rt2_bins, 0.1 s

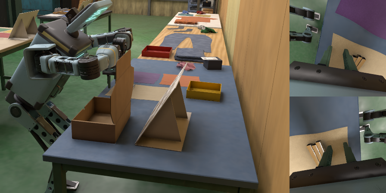R 414 -103 45, 0 0 -100, -100 2 0, 32. L 407 74 47, -1 0 -100, 100 8 0, 32. Base. Camera 865 -1907 662, -14 93 -34, 99 16 3

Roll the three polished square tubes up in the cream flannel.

0 126 127 126 128 128 128 181 129 126 126 128 128 121 184 128 128 128
